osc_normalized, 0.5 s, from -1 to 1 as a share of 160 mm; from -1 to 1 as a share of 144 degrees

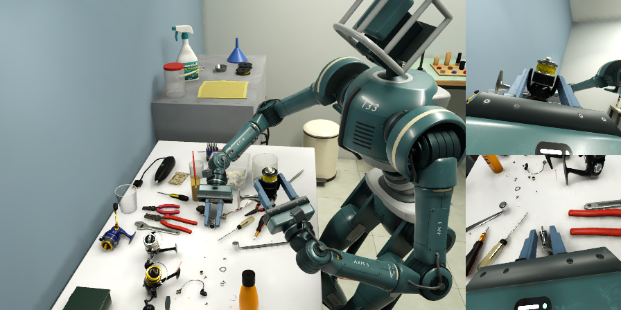R 522 -95 765, 29 77 -56, 93 -36 -1, 25. L 407 120 1029, 21 -87 44, -98 -22 5, 56. Base. Camera 691 967 1609, -19 -85 -49, -97 23 -2

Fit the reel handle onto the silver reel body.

[-0.001, 0.002, 0.004, 0.000, 0.000, 0.003, 0.99, 0.000, 0.000, 0.000, 0.000, 0.000, 0.000, 0.16, 0.000, 0.000, 0.000]
